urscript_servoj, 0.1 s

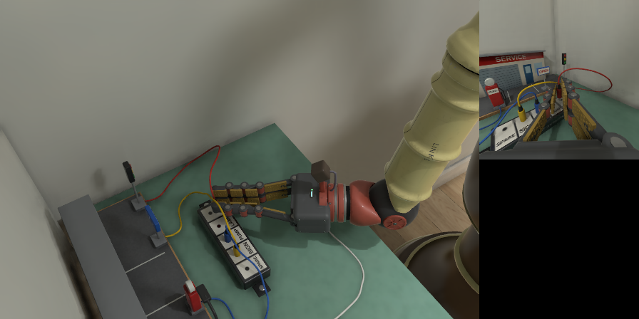R joints 5 22 80 68 -155 74 -5, 687 -164 73, 87 -48 -11, -48 -88 1, 11. Torso joints 250. Camera 819 283 734, -22 -61 -76, -93 38 -3
servoj([0.0787, 0.3757, 1.3954, 1.1797, -2.7040, 1.2901, -0.0925])
rq_move(234)
set_torso([0.250])

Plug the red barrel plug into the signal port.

servoj([0.0876, 0.3873, 1.3836, 1.1657, -2.7091, 1.2744, -0.0986])
rq_move(255)
